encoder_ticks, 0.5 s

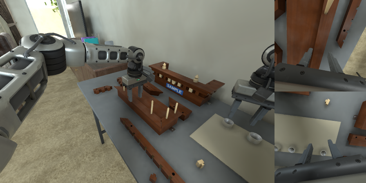R joints 106 32 -103 79 -76 88 -124, 520 -170 962, 0 0 -100, 17 99 0, 48. L joints 104 33 -114 69 -73 80 -88, 553 238 906, -1 0 -100, -87 50 1, 48. Torso joints 354. Base. Head 24 33. Camera 122 36 1247, 77 34 -54, 41 -91 0
3255,2410,871,2951,1187,3046,632,48,3234,2428,747,2837,1219,2954,1047,48,354,0,0,2048,2320,2423

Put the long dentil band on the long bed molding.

3255,2410,871,2951,1187,3046,632,48,3350,2457,791,3060,1252,3014,1238,44,354,0,0,2048,2320,2423
